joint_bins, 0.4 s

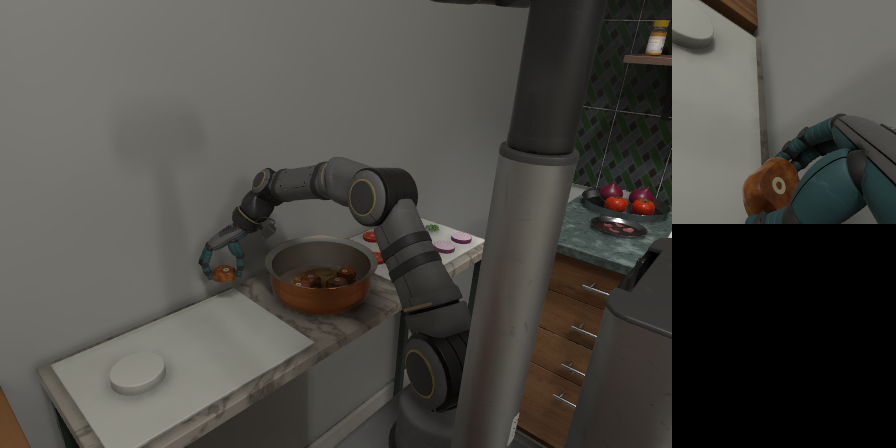R joints 19 38 16 72 28 55 -75, 598 19 85, 1 1 -100, 59 80 1, 44, tips 12 9 105, 18 67 105, 4 65 106. Torso joints 452. Base. Camera -183 494 586, 63 -67 -40, -72 -70 2

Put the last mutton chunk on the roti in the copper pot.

158 115 120 133 136 137 125 92 128 128 128 128 128 128 128 128 128 128 128 128 128
